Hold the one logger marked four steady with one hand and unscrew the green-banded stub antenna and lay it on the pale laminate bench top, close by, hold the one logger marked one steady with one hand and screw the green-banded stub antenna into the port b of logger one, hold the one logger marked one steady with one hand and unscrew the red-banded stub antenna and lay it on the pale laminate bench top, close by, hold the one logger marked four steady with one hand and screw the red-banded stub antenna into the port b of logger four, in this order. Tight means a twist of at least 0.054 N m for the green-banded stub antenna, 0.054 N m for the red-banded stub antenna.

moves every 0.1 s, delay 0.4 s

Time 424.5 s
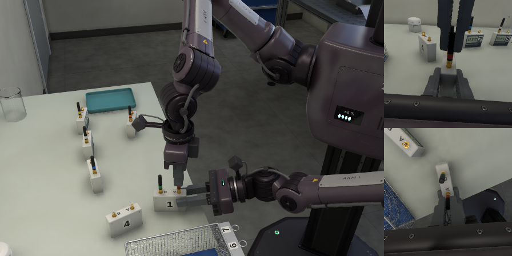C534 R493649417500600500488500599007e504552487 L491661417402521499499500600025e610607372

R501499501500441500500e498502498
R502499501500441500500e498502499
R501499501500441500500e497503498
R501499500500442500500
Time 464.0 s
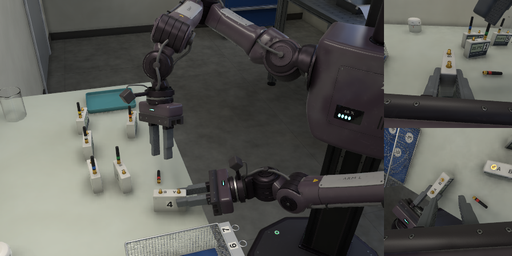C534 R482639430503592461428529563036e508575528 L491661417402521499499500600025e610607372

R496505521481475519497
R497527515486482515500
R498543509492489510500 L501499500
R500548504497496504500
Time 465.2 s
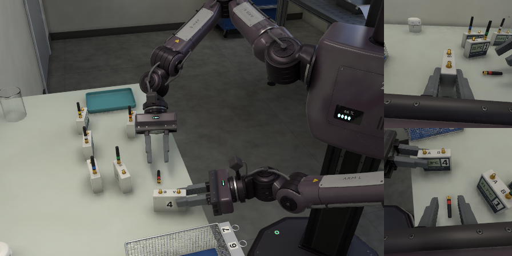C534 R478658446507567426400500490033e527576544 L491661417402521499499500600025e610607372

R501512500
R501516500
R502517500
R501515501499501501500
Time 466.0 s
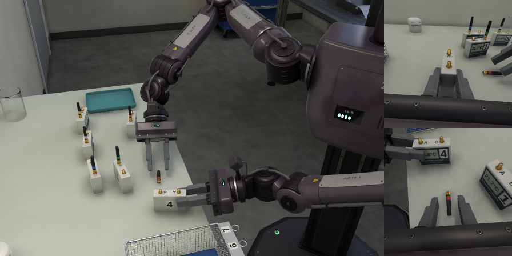C534 R478666446507567426400500490033e523579543 L491661417402521499499500600025e610607372

hold
R501499501
hold
hold
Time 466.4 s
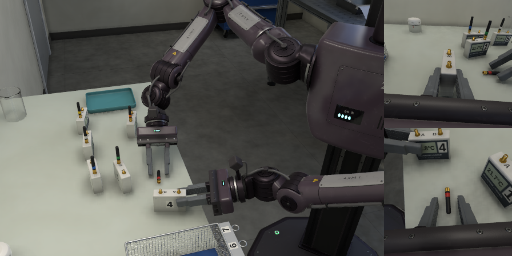C534 R478669446506567426400500491030e523580543 L491661417402521499499500600025e610607372

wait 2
R501490500
R501479500500501499500
R502469497501508492500
R502464493502516483500e509502506
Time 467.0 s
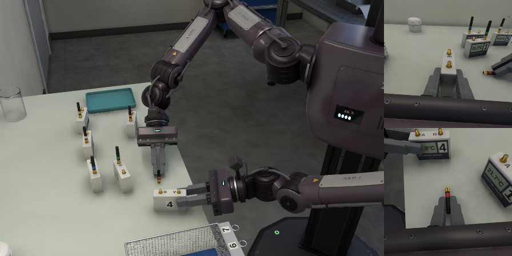C534 R478669446506567426400500491007e523580543 L491661417402521499499500600025e610607372

R503466489503522476500e504508505
R503471487503527471500
R503475486504530469500
R503476487504531468500
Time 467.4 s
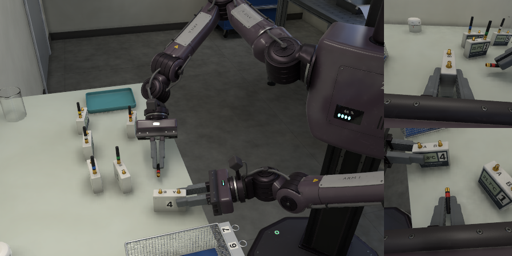C534 R478661446506567426400505497007e526578544 L491661417402521499499500600025e610607372

R503479487503531468500
R503484486503531469500
R503490486503531469500
R503494486503531469500e486513494
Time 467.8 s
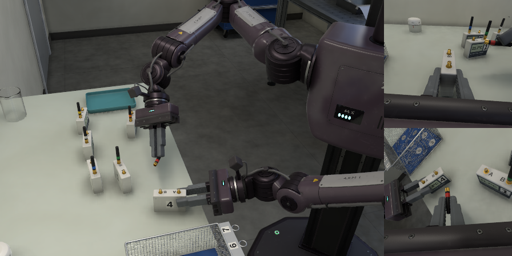C534 R479648440505568427417544535007e527581546 L491661417402521499499500600025e610607372

R504497487503532469500e487513494
R503499487503532469500e486511491
R503500487503532469500
R503501487503532469500
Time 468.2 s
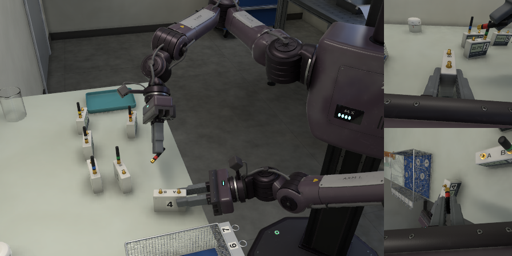C534 R479641434504569428471570566007e524586545 L491661417402521499499500600025e610607372

R504500487502532470500
R503500487502532470500
R503500487502532470500
R503500487502532470500
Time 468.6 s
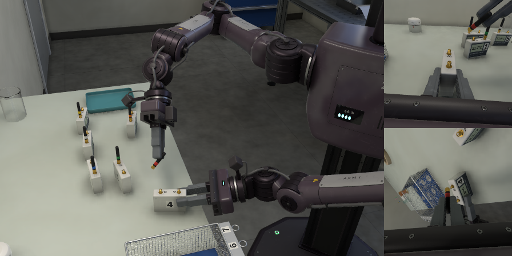C534 R480641427503571430546562564007e517591541 L491661417402521499499500600025e610607372

R503503488502530473500
R503506490501525478500
R503510495501514487500
R502511499500505496500
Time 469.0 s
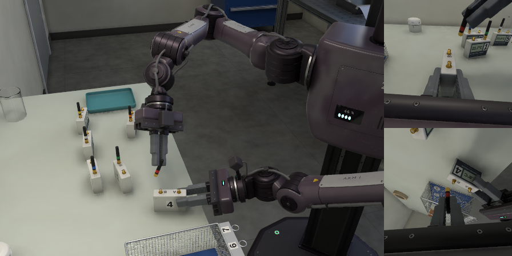C534 R481641421502572431591527530007e512594537 L491661417402521499499500600025e610607372

R501507500
R502502501500500500500
hold
hold
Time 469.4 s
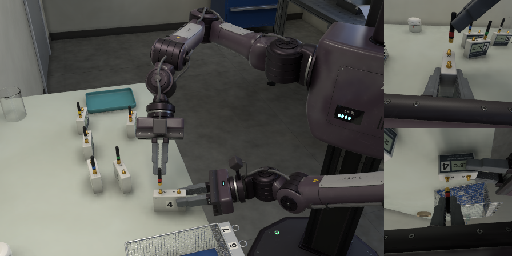C534 R482645417501573432600500502007e510594535 L491661417402521499499500600025e610607372

hold
hold
R501500500
R501501500
R501501500
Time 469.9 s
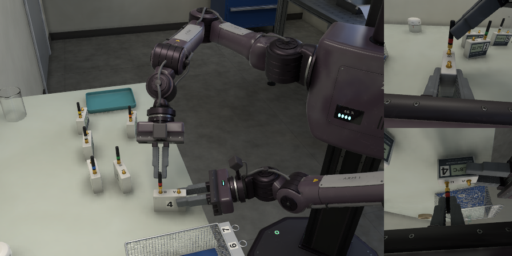C534 R482647418500573432600500501007e510594535 L491661417402521499499500600025e610607372

hold
R502500500
R502501500
hold
R501500501
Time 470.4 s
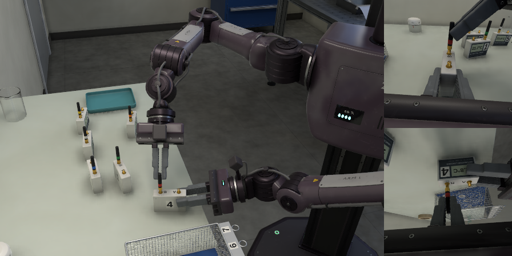C534 R482647417500573431600500501007e509594535 L491661417402521499499500600025e610607372

hold
hold
hold
hold
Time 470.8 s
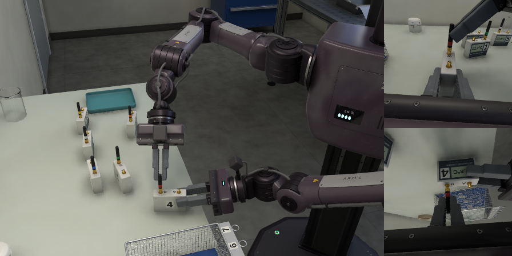C534 R482648417501573432600500501007e509594535 L491661417402521499499500600025e610607372

R501500500500500500515
hold
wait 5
Re499496499
Re500489499
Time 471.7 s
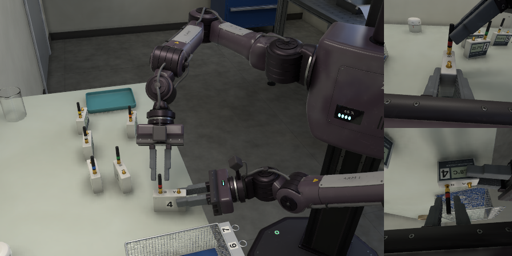C534 R482648417501573432600500501023e509594535 L491661417402521499499500600025e610607372

Re500485497
Re500486497
Re501484499
Re501484498
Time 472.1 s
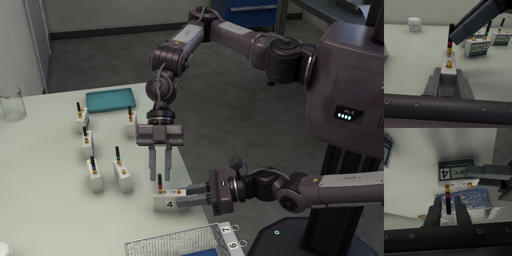C534 R482648417501573431600500501022e509593535 L491661417402521499499500600025e610607372

Re501485498
Re501484497
Re501483495
Re501482494
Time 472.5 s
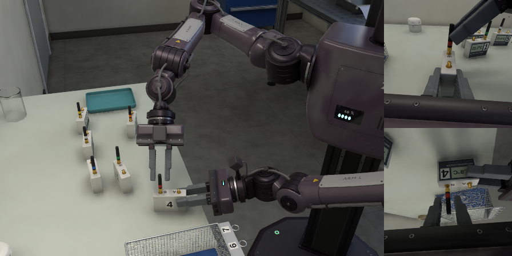C534 R482648417501573432600500501022e510587535 L491661417402521499499500600025e610607372

R501498501501498502500e500485493
R501495500505492507500e495492491
R501492499510486512500
R502490499514480516500
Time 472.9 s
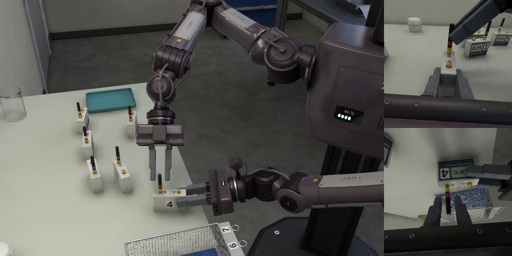C534 R482648417501573432600500501022e511579533 L491661417402521499499500600025e610607372

R502489499516476517500
R501489500515476515500e479504473
R500490501513478512500e485493473
R501489501513478511500e492478469
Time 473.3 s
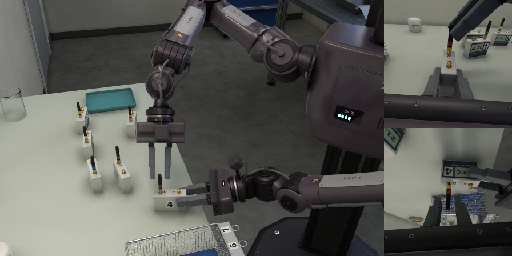C534 R482646417501580440598512517022e509575529 L491661417402521499499500600025e610607372

R501487500515475511500e500461463
R502486499516471510500e507452456
R503486498517469508500
R502486499517468506500
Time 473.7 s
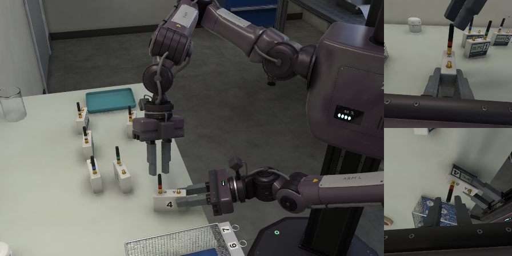C534 R481641417500593462578524558022e501571516 L491661417402521499499500600025e610607372

R502487499516465504500e513472453
R502491500513461503500e505488463 L501499501
R501499501507454502500e501497479
R500506501502448501500e497503492
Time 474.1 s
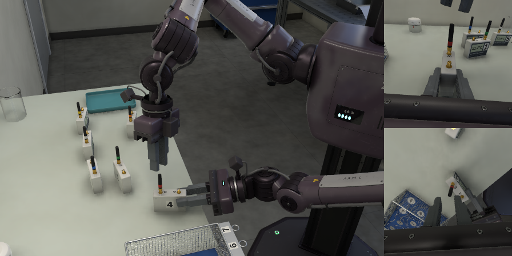C534 R482636416500599488539511591022e506551496 L492661417402521499499500600025e610607372

R501508501500445500500e497503497
R501508501500445500500e496504498
R501508501500445500500e495505498
R501509500500445500500e495506498
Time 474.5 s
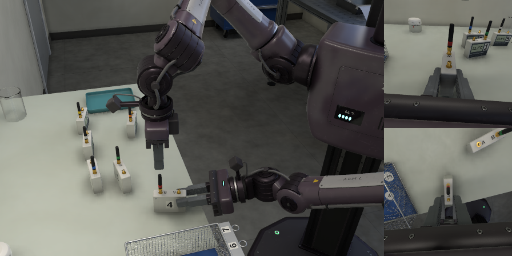C534 R482635416500600501471499596022e507548486 L491661417402521499499500600025e610607372

R501508500500445500500e496504497
R502508501500445500500e496504497
R502508501500445500500e497503498
R501508500500444500497e497504497
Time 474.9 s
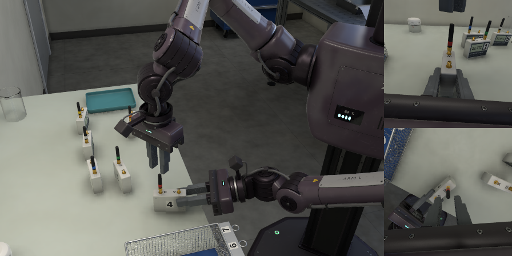C534 R482639416500600501409500542022e506550486 L491661417402521499499500600025e610607372

R501508500500445500500e497504497
R501508501500445500500e496505497
R501508501500446500497e499501496
R502508500500450500500
